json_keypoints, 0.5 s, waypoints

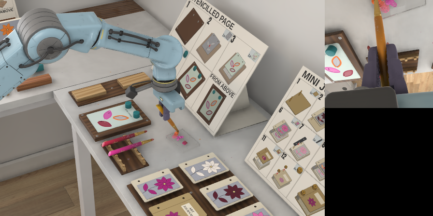R 685 -70 94, 0 0 -100, -3 -100 0, 10. Camera 87 -1064 935, 42 70 -58, 86 -50 2
{"arm": {"points": [684.7, -70.7, 213.9, 685.6, -55.5, 93.9, 684.8, -85.4, 93.9]}}

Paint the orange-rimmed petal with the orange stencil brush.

{"arm": {"points": [680.8, -69.5, 215.2, 681.1, -59.2, 95.2, 680.6, -79.2, 95.2]}}
